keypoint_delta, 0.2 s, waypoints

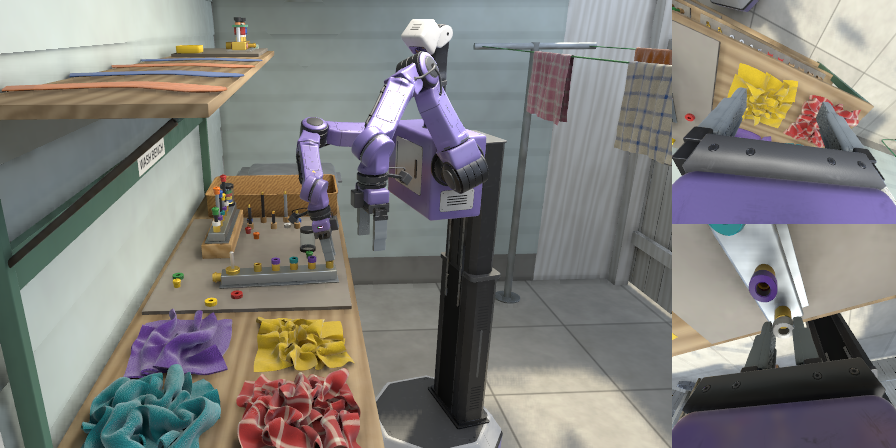R -20 658 1576, 22 98 -2, 7 0 100, 26. L 80 458 1199, 0 100 0, 28 0 -96, 94. Base. Camera 749, 0 33 94, 100 0 0

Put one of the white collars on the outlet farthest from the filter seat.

R501506499500500528496500476 L500500500 B500500500
